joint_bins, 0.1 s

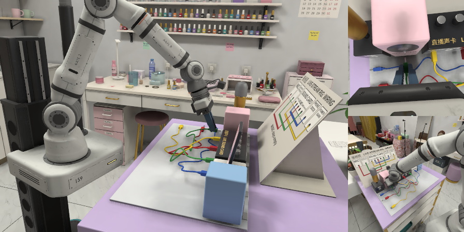R joints -41 17 114 -21 28 41, 493 326 57, 40 12 -91, 29 -96 0, 11. Torso joints 396. Camera 857 -530 412, -50 80 -32, 84 54 3

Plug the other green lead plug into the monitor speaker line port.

128 128 127 129 129 127 0 128
